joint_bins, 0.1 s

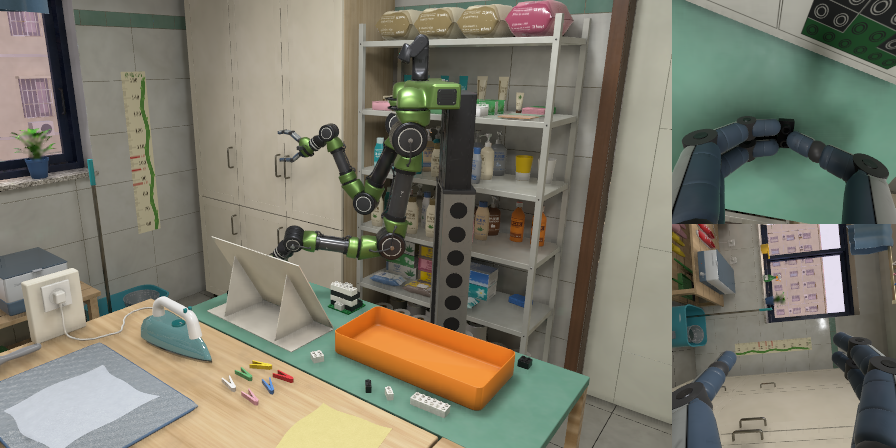R joints 14 17 139 0 -106 0, 608 -354 464, 97 -25 0, 0 0 100, 106, tips 0 -63 146, 12 61 147, -12 61 147. L joints 4 2 97 20 -64 149, 540 218 3, 0 0 -100, 91 -41 0, 7, tips 0 12 128, 12 -12 130, -12 -12 130. Torso joints 622. Base. Camera 200 2078 840, 7 -95 -29, -100 -7 0

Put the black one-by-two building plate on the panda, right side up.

128 128 128 128 128 128 215 128 128 128 128 128 128 128 128 128 128 128 129 128 127 128 0 128 127 128 128 129 128 128 129 128 128 128 128 128
